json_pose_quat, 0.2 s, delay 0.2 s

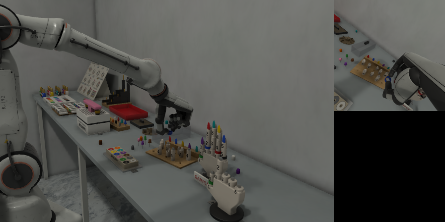R 559 -178 143, 9 7 -99, 96 -27 6, 6, tips 24 47 155, 25 85 156, 9 63 94, -14 59 84, -31 58 76. Base. Camera -328 -705 508, 82 50 -26, 53 -85 2
{"arm": {"position": [0.559, -0.178, 0.143], "rotation": [0.003, -0.796, -0.603, -0.057], "gripper": 0.006, "thumb": [0.024, 0.047, 0.155], "index": [0.025, 0.085, 0.156], "middle": [0.009, 0.063, 0.094], "ring": [-0.014, 0.059, 0.084], "little": [-0.031, 0.058, 0.076]}, "base": [0.000, 0.000, 0.000]}

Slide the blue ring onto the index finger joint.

{"arm": {"position": [0.505, -0.284, 0.173], "rotation": [0.005, -0.796, -0.603, -0.051], "gripper": 0.003, "thumb": [0.025, 0.049, 0.154], "index": [0.025, 0.082, 0.155], "middle": [0.009, 0.062, 0.095], "ring": [-0.015, 0.059, 0.084], "little": [-0.030, 0.057, 0.076]}}
